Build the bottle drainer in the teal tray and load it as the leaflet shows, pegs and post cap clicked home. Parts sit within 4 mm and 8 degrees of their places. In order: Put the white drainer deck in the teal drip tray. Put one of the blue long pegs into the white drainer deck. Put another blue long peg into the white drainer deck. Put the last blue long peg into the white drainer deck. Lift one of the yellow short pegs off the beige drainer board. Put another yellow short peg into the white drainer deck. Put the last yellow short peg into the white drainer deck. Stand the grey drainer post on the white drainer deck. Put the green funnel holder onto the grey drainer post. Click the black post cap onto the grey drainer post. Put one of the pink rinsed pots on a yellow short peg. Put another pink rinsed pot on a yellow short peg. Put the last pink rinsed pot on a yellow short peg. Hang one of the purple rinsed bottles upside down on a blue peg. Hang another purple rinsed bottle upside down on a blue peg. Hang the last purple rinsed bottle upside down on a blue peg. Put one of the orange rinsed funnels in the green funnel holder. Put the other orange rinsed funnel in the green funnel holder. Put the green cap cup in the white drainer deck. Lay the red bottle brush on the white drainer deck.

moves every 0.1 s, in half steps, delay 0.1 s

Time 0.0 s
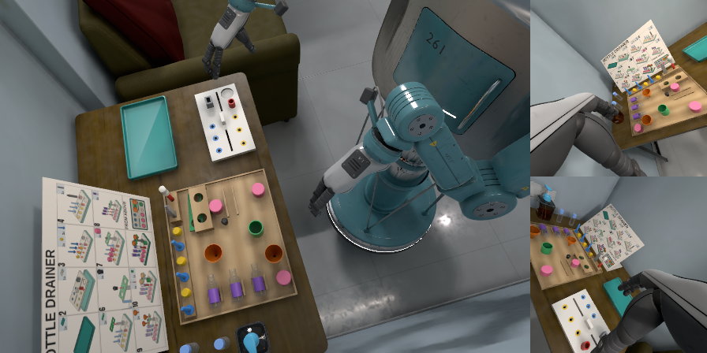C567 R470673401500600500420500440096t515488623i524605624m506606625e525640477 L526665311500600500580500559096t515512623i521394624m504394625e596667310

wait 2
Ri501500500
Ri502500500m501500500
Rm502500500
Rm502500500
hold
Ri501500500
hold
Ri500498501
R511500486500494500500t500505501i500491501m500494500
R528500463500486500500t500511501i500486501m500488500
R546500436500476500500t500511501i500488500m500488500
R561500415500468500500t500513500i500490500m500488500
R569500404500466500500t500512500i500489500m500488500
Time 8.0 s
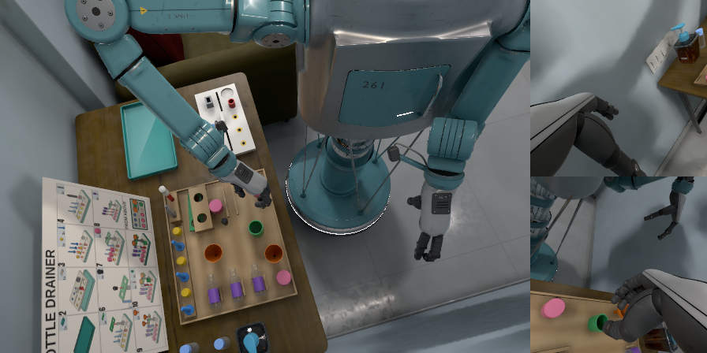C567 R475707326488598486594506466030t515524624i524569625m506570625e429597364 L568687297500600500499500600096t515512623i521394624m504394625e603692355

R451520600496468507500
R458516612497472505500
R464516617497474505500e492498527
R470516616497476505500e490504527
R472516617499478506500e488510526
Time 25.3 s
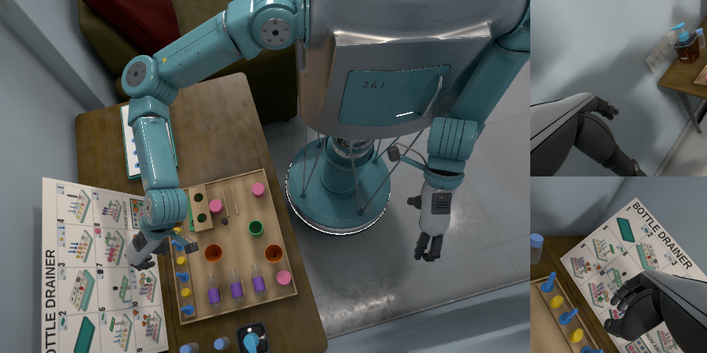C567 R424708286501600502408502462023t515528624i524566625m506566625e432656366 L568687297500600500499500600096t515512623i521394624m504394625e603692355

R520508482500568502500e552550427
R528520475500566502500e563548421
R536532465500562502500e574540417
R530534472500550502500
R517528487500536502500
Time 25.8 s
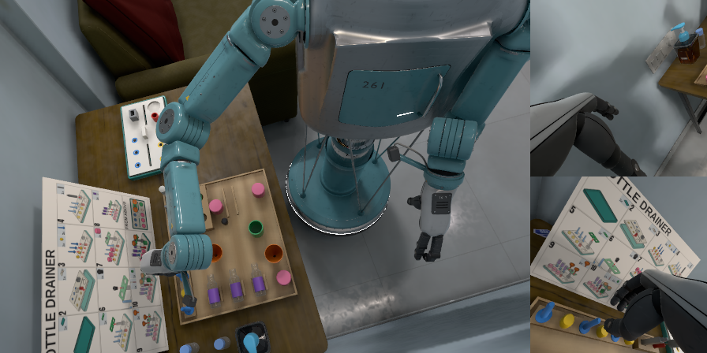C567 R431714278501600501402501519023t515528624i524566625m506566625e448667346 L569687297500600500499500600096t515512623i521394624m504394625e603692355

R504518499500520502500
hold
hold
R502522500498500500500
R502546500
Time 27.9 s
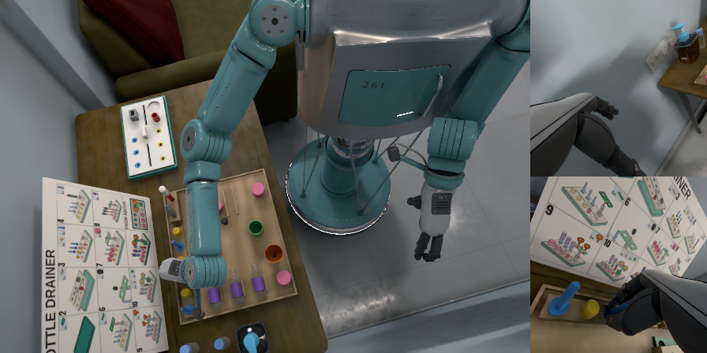C567 R432734278500600500404500528006t515536624i524557626m506558625e456673344 L568687297500600500499500600096t515512623i521394624m504394625e603692355

Rt500504500i500501499m500495500
Rt500502499i499496499m500499499
Rt501506498i499492499m500498498
Rt501508497i499491498m500497497
R500492500m500496498
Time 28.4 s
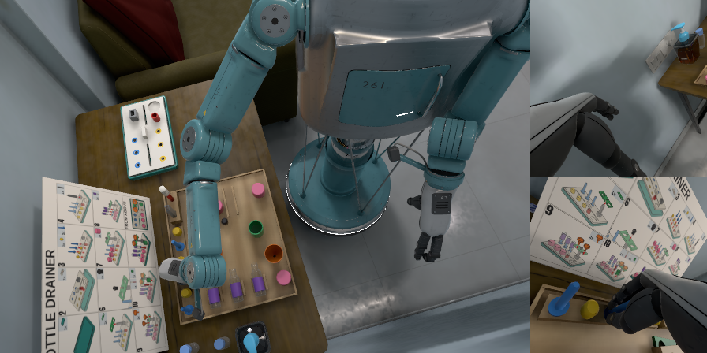C567 R432734278500600500404500528003t515537624i525555626m506556625e456673344 L568687297500600500499500600096t515512623i521394624m504394625e603692355

R500478500t501509497
R497458504
R496436509t502509497
R486424528500502498500e456478526
R473418554t502509497m500496498e439472549
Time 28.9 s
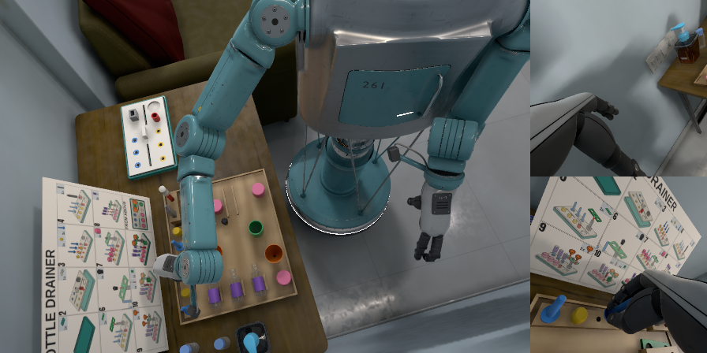C567 R431721281500600499404500528002t514538624i525554626m506556625e450670347 L569687297500600500499500600096t515512623i521394624m504394625e603692355

R461426580500504500500t503511497i498494498m500495498e432472572
R453448600502504500500t503512496i497493498m499494498e432470590
R446470611502504498500e436462603
R444484615500506498500i498492497e437440609
R447494608e437410597
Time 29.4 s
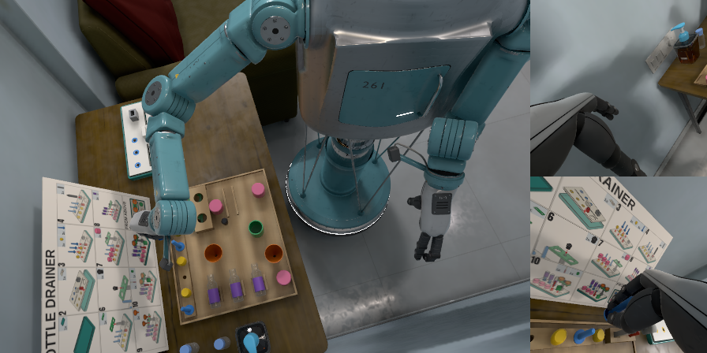C567 R418709307500600499405501532001t515538624i524554626m506555625e432660372 L568687297500600500499500600096t515512623i521394624m504394625e603692356

R457498591e455418579
R465502579502502498500e480454569
R465504583e500490580
R456504595502504500500
R448502606
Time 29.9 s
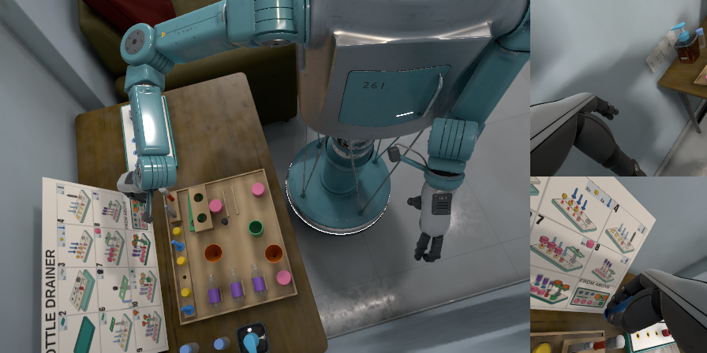C567 R408709330501600499406501533000t515539624i525554626m506554625e428650395 L568687297500600500499500600096t515512623i521394624m504394625e603692355

R444502613502504500500
R444502615
R445504615502504502500
R446510613502504502500e559524582
R446518613502504500500e564534566
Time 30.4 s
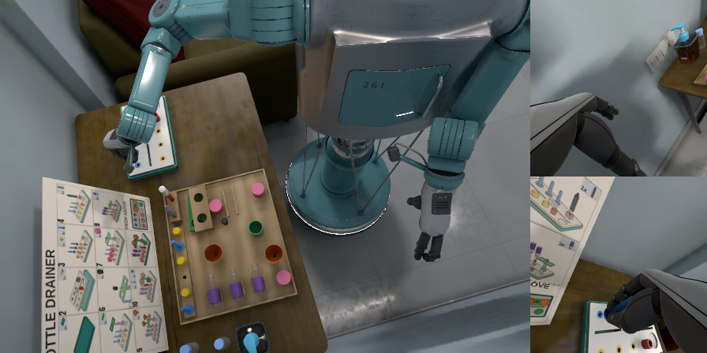C567 R393710361501600500407501536000t515539624i525554626m506554625e440655421 L568687297500600500499500600096t515512623i521394624m504394625e603692355

R451530608500504500500e563540550
R459542592e550532533
R470552567502502500500
R482550537
R493540515
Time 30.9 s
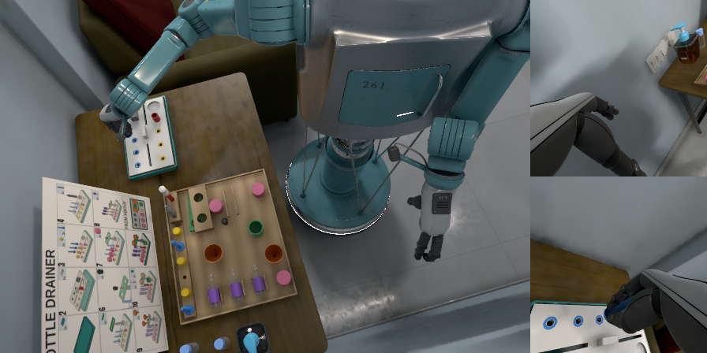C567 R383721382502600501408501538000t515539624i525554626m506554625e451662429 L568687297500600500499500600096t515512623i521394624m504394625e603692355

R499520504t503512496i497492497m500496498
hold
hold
hold
R500508500497500505500
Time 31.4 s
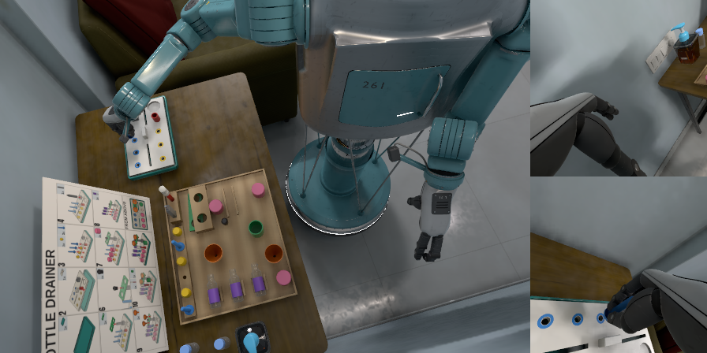C567 R383724382501600501408501538001t515539624i524554626m506554625e452663428 L568687297500600500499500600096t515512623i521394624m504394625e603692355

R502516500494500509500
R504518499494500511500
R502518498494500511500
R502516498
R502516500
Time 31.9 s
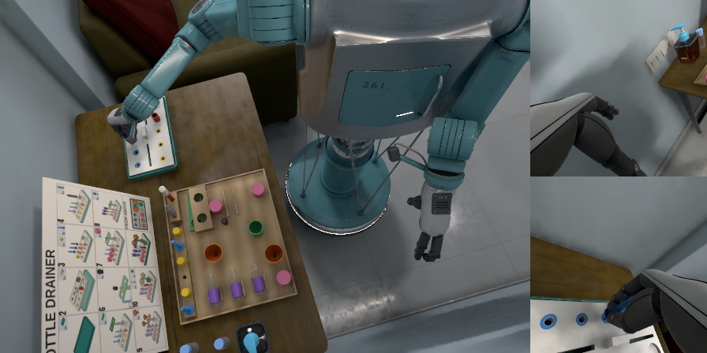C567 R383728382493600496408495538001t515539624i524554626m506554625e456666429 L568687297500600500499500600096t515512623i521394624m504394625e603692355

R500516500
R500516500
R500520500
R500526500
R500532500t502511496e499506494
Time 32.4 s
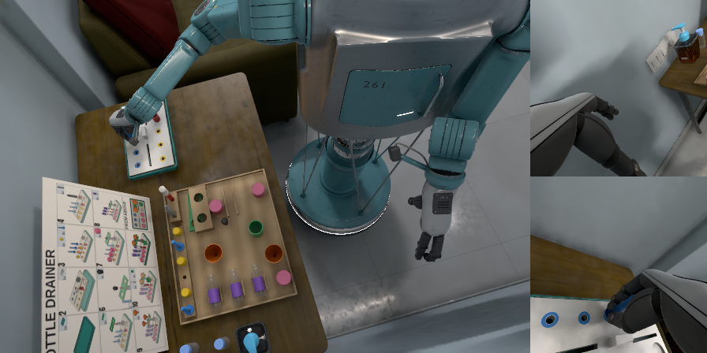C567 R383729382492600496408494538000t515539624i524554626m506554624e457668429 L569687297500600500499500600096t515512623i521394624m504394625e603692355

R502538502e499506494
hold
R504538503
hold
hold
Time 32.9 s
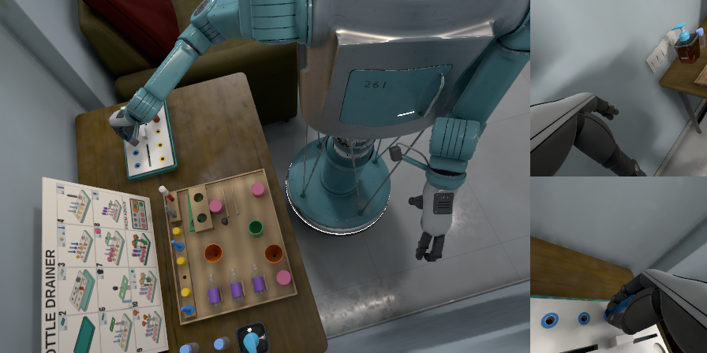C567 R383729382491600495408494538001t514538624i524553626m505554624e456667429 L569687297500600500499500600096t515512623i521394624m504394625e603692356

R504526503
R504512503
R502498502
R502484502
R502474502
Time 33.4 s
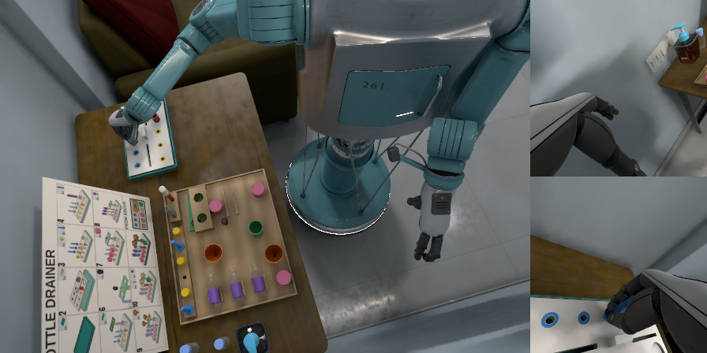C567 R383728382493600496408495538001t514538624i524554626m506554624e456666430 L568687297500600500499500600096t515512623i521394624m504394625e603692355

R502470500t502507498i498494498m501498499
R500482500
hold
Rt501508498
R500500500
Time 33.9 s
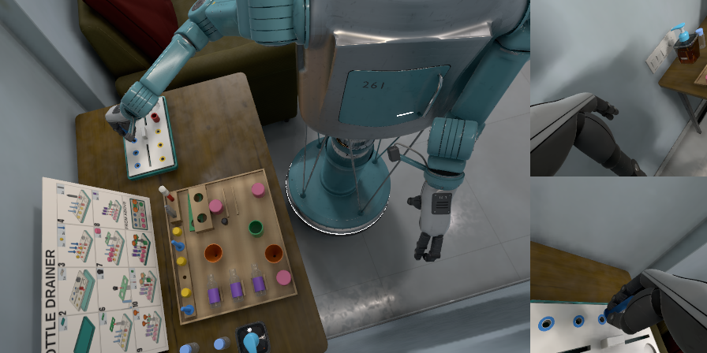C567 R383724382493600496408496538002t515538624i524554626m506555625e456665430 L568687297500600500499500600096t515512623i521394624m504394625e603692355

hold
R500506500502500502500
R500512498503500505500
R502516498505500505500
R500516498505500505500
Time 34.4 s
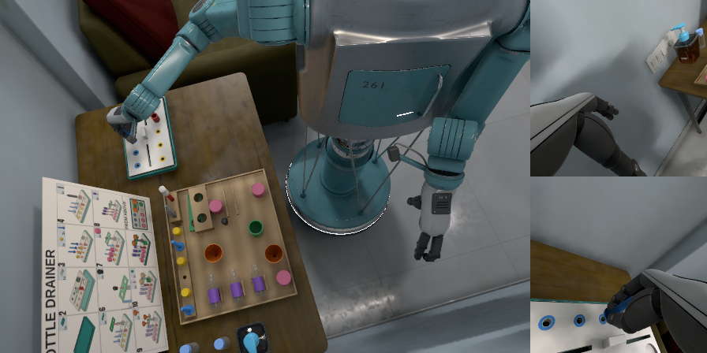C567 R383726382491600498408492538002t514538624i524554626m506555625e456666430 L568687297500600500499500600096t515512623i521394624m504394625e603692355

R500516500e497502495
R500516500
R500516502
R500516500
R502516500
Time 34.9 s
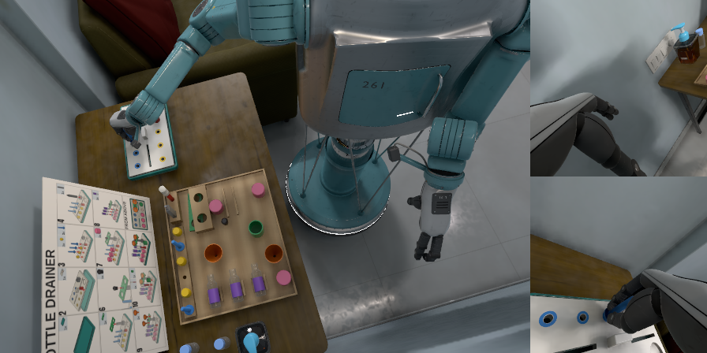C567 R383730382489599499408490538002t514538624i524554626m506555625e456667429 L569687297500600500499500600096t515512623i521394624m504394625e603692355

R502520500t502509497m499496498
R502524500t502511496i498493497
R502526500t502512496m500495498
R502524502m500495498
Ri498492497
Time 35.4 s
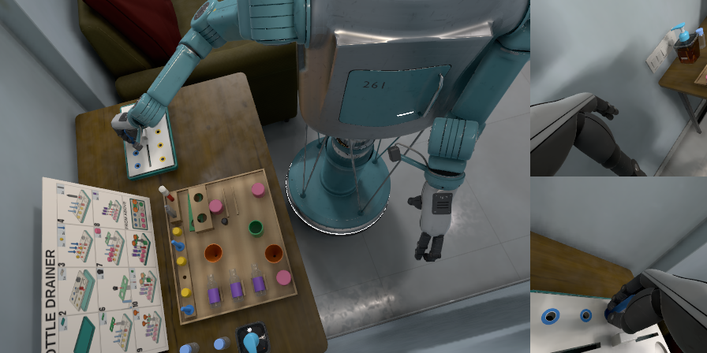C567 R383732382489599499408490538001t514539624i524554626m506555624e457668428 L569687297500600500499500600096t515512623i521394624m504394625e603692355

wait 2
R500510500
R500504500
R498502502
R497502505500502500500
hold
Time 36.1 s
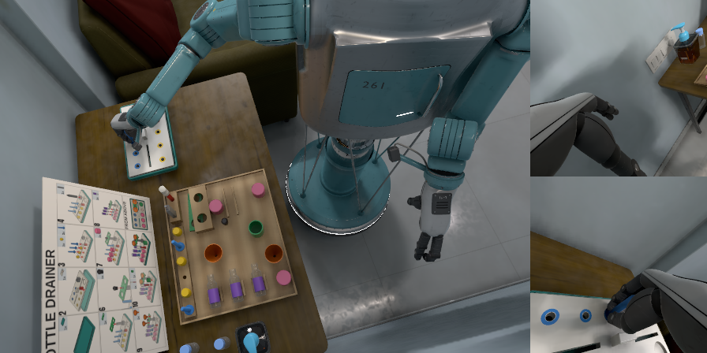C567 R383731382489599499408490538001t514538624i524554626m506555624e457668428 L569687297500600500499500600096t515512623i521394624m504394625e603692355

R499504504
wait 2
Rt502509497i498494498m500497498
R500502502t501503499i499498499m500499499
Rt500499500i500501500m500501500
Rt500498500i500501500m500501500
Rt500498500i500502500m500502500
Rt500498500i500502500m500503500
Rt500494500i500507499m500507500
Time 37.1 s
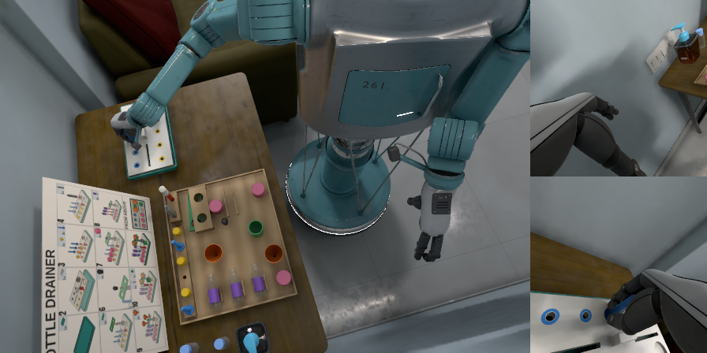C567 R382732382489599499408490539005t514536624i525556626m506556624e457668428 L568687297500600500499500600096t515512623i521394624m504394625e603692355

Rt501491500i500510499m500510501
Rt501491500i499509499m500507501
Rt501497500i499504500m501503501
Ri499500501
Rm500499500
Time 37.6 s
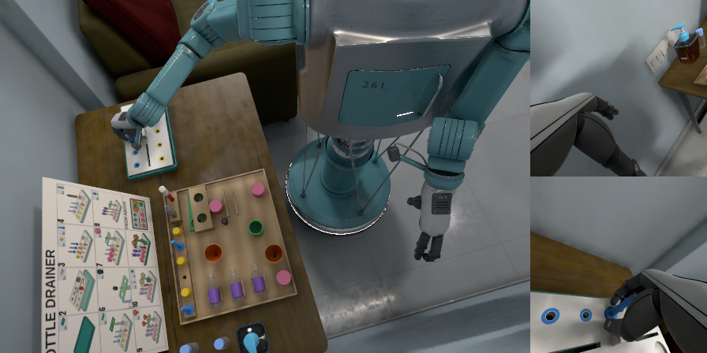C567 R382732382489599499408490539023t515528624i524566625m506566625e457668428 L568687297500600500499500600096t515512623i521394624m504394625e603692355

Rm500499500
hold
hold
R500470500t500499501i500501500m500501500
R500440498e489472516
R503422495500498500500
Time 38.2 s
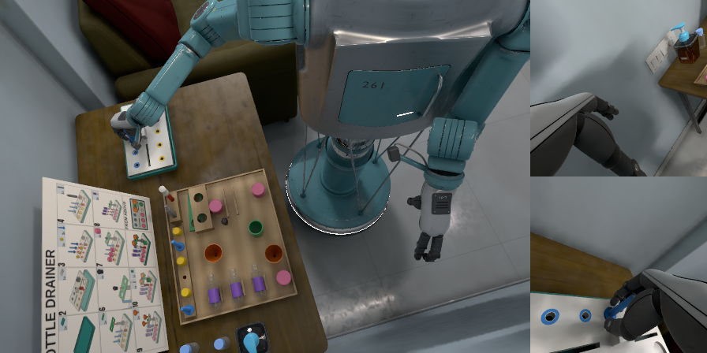C567 R382728382489599499408490539022t515528624i524565626m506565625e456666430 L568687297500600500499500600096t515512623i521394624m504394625e603692355

R507418485m500501500
R521434449500498498500
R537456412500496498500e465502464
R545474391500488498500e457504450
R548484385501482496500e456504444
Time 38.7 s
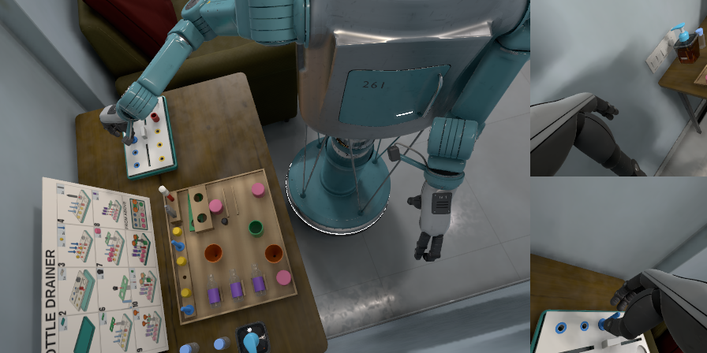C567 R388711369490599499407491536023t515528625i524566626m506566625e449663425 L568687297500600500499500600096t515512623i521394624m504394625e603692355

R550492386501482496500e458508434
R550496386501484496500e459508424
R548498385501484496500e460508416
R548500385501486496500e464506409
R548500385501488496500e469502402
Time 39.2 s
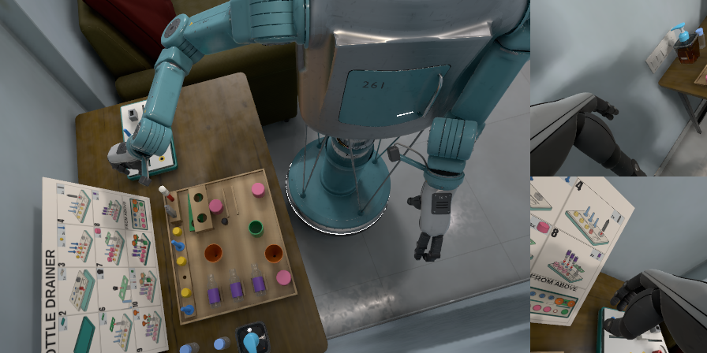C567 R402709338493600499402493521023t515528625i524566626m506566625e438665404 L568687297500600500499500600096t515512623i521394624m504394625e603692355

R548498385501488496500e478502399
R550498386499488496500e489504398
R550498386499488496500
R551498384498486498500
R551500384498486498500
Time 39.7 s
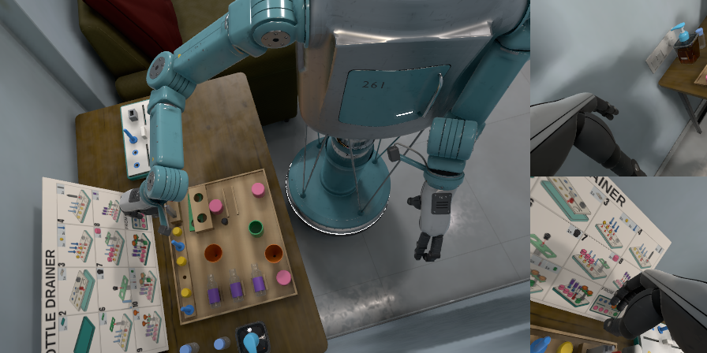C567 R415709308495600500401496510023t515528625i524566626m506566625e437667376 L568687297500600500499500600096t515512623i521394624m504394625e603692356

R551500384499486496500
R551500384499484496500
R551500384499482496500
R550504386499480496500
R547512391498484498500
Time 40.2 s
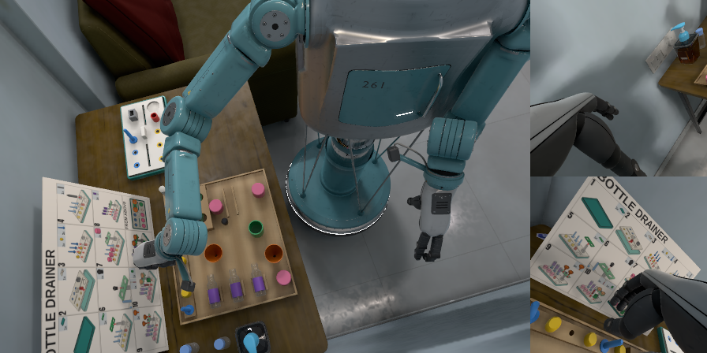C567 R428709277499600500400499496023t515528625i524566626m506566625e449670349 L568687297500600500499500600096t515512623i521394624m504394625e603692356

R542520405
R531528431498496500500
R519532457498496500500
R508522481
R503508495
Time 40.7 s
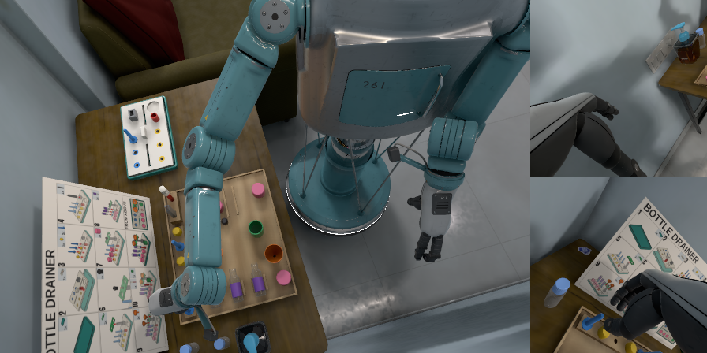C567 R437716258500600500401500489023t515528625i524566626m506566625e461668335 L568687297500600500499500600096t515512623i521394624m504394625e603692356

hold
R500502500
hold
R500504500
R500522502502498498500
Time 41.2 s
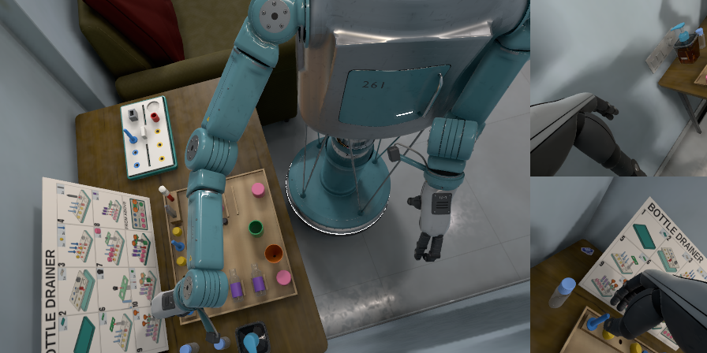C567 R437716258500600499401500489023t515528625i524566626m506566625e461668335 L568687297500600500499500600096t515512623i521394624m504394625e603692356

R500544502
R500560500
R500564500
R502558500
R500546500
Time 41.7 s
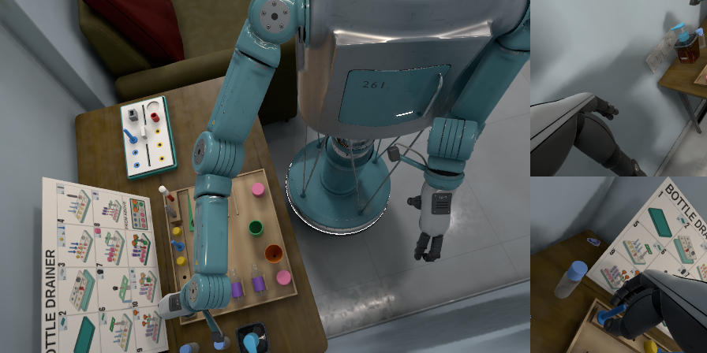C567 R437731258500600501401501489023t515528625i524566626m506566625e465671334 L568687297500600500499500600096t515512623i521394624m504394625e603692356

R500526500
hold
hold
hold
Rt500507500i500494500m500495500
hold
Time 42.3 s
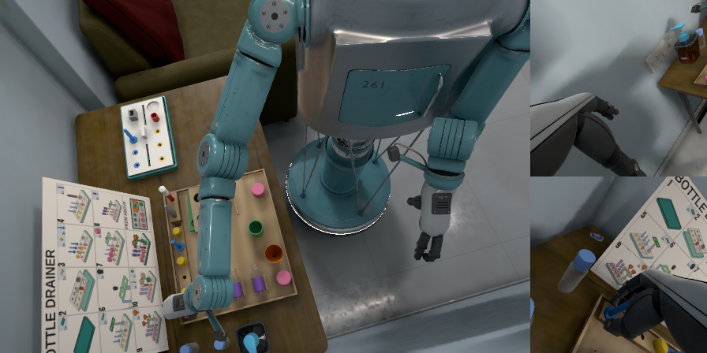C567 R437734258500600500401500488021t515529625i524565626m506565625e467671333 L568687297500600500499500600096t515512623i521394624m504394625e603692356

Rt500507500i500493500m500495500
Rt500506500i500493500m500495500
Rt500506500i500493500m500495500
Rt500506499i500497499m500495500
Rt500501499i500499499m500495500
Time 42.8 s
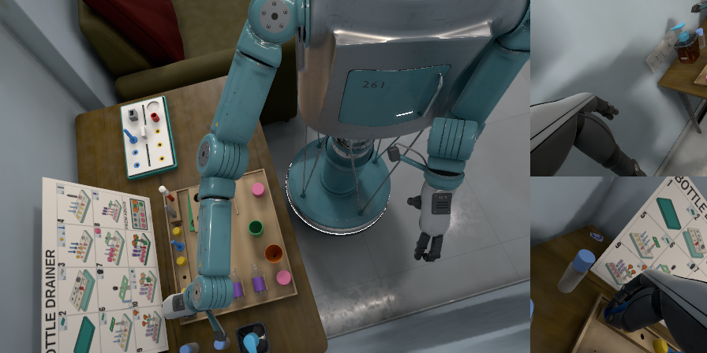C567 R437734258500600500401500488006t515537625i524557627m506557626e467671333 L568687297500600500499500600096t515512623i521394624m504394625e603692356

Rt500504499i499495499m500499500
Rt501509497i499492498m500498498
Rt501514496i498491498m500497498
R502492500
R502478500i498491497m499496498
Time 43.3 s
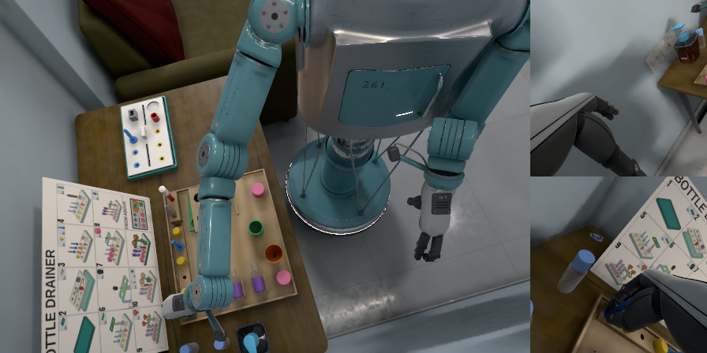C567 R437733258500600500401500489003t515539625i525557627m507557625e466671333 L568687297500600500499500600096t515512623i521394624m504394625e603692356

R497456505i498490496m499495498e473496513
R492436517e458494524
R481430541t502512496i498493497
R465434572t503513496
R453448599t503515495i498493498m500494497
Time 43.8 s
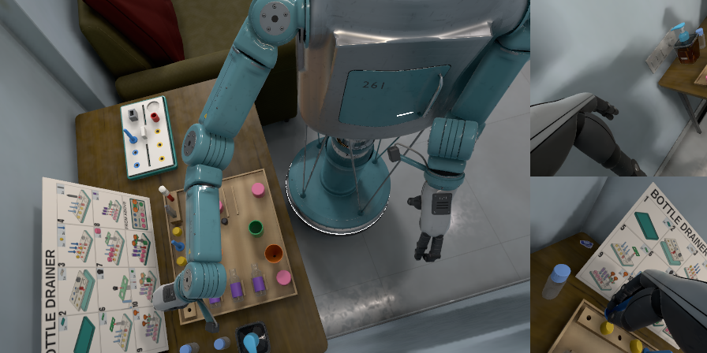C567 R433718267500600500401500488001t514540624i525555626m506557625e454671343 L568687297500600500499500600096t515512623i521394624m504394625e603692356

R448466612
R445484617t503514495i497491497m500493497
R445496619e431470618
R445500619e439456618
R448500614e460462616
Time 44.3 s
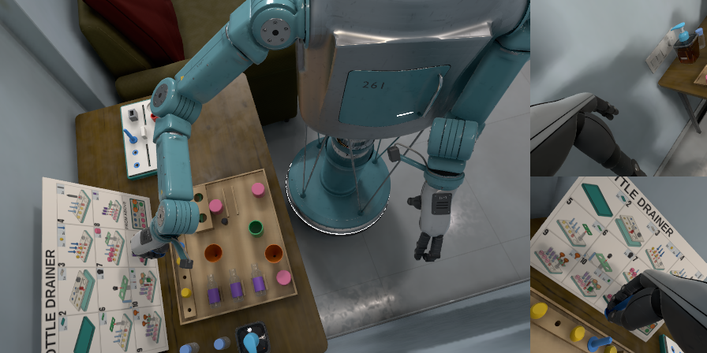C567 R419714298500600500401500488000t514541624i524556626m506557625e435665374 L568687297500600500499500600096t515512623i521394624m504394625e603692355

R448502612500498498500e486482616
R447504616e502490617
R445504619
R443502619
R442502621
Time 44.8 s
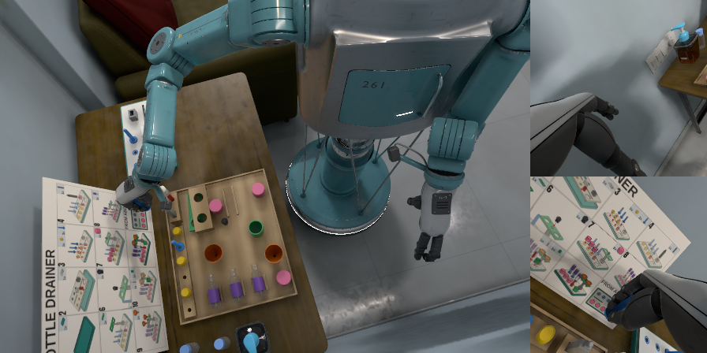C567 R405714328502600500401501487000t514541624i524556626m506557626e436662405 L568687297500600500499500600096t515512623i521394624m504394625e603692356

R444504621
R445506619e541482590
R445508617502500502500e545488577
R448514612e553504562
R454524603e554518544
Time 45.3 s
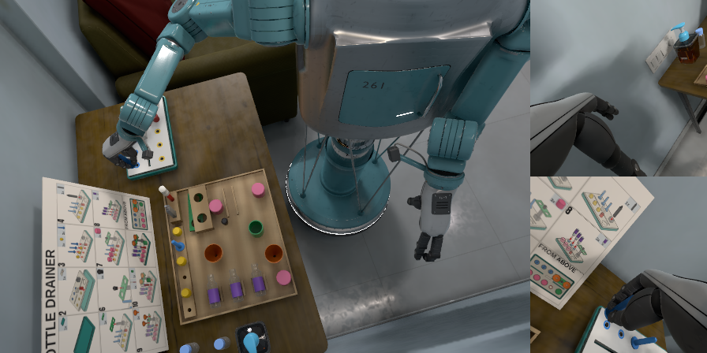C567 R390716359501600500401501487000t514541624i524556626m506557626e449660428 L568687297500600500499500600096t515512623i521394624m504394625e603692355

R465532581e544524523
R480538547e527522508
R490532520
R496516507
R500504502
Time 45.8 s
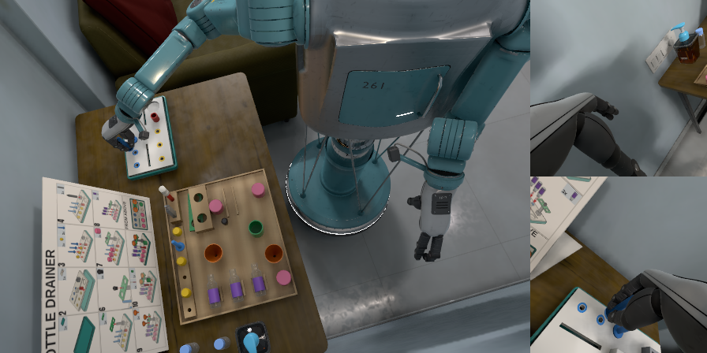C567 R385723372500600500401500487000t514541624i524556626m506557626e455664431 L568687297500600500499500600096t515512623i521394624m504394625e603692355

hold
hold
R502508500498500502500
R504516501493500505500
R505522503491500504500
R506522501491500504500
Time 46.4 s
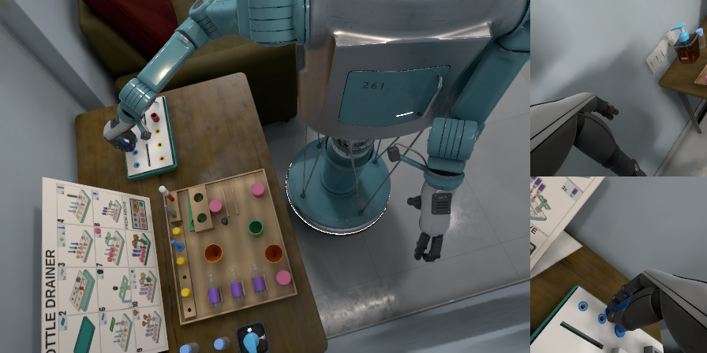C567 R385725372498600497401498487000t514541624i524556626m506557626e458666432 L568687297500600500499500600096t515512623i521394624m504394625e603692355

R504518501
R500514500498500502500
R500514500
R500516500
R502522500
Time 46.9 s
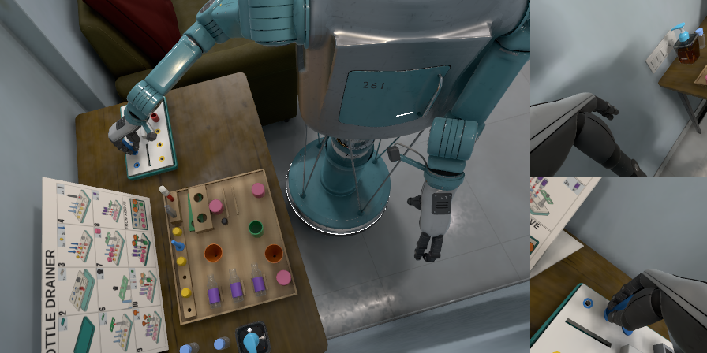C567 R386729372496600493401495487000t514541624i524555626m506557625e461668431 L569687297500600500499500600096t515512623i521394624m504394625e603692355

R502528502
R502534502
R502540502
R504542503
hold
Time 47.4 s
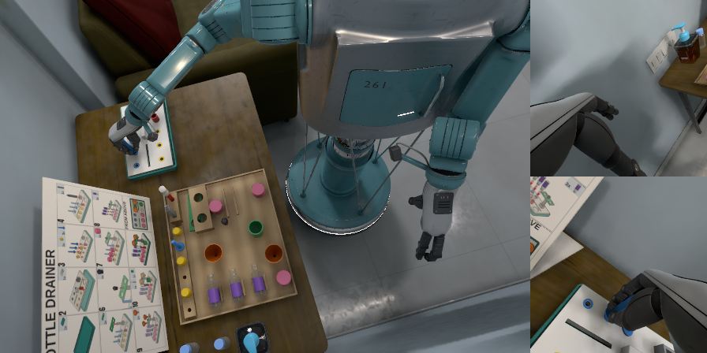C567 R385729371494600492401493486000t513540624i524555626m506557625e461669431 L569687297499600500499500600096t515512623i521394624m504394625e603692355

hold
R503528505
R503514505
R502500502
R502486502
